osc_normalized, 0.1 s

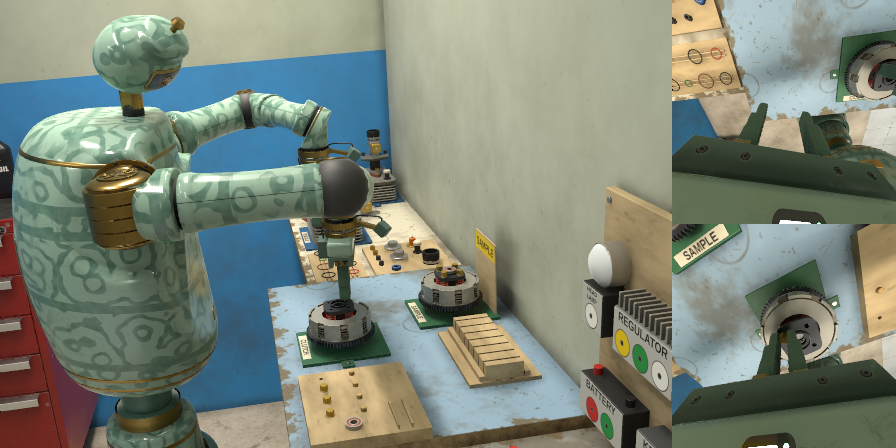R 406 17 948, 0 0 -100, -20 -98 0, 11. L 388 221 1044, 0 0 -100, -34 -94 0, 45. Base. Camera 242 -1300 1519, 11 94 -31, 99 -14 -7

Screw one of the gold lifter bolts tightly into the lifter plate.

[-0.003, 0.001, 0.005, -0.010, 0.002, 0.018, 0.53, 0.000, 0.000, 0.000, 0.000, 0.000, 0.000, 0.18, 0.000, 0.000, 0.000]
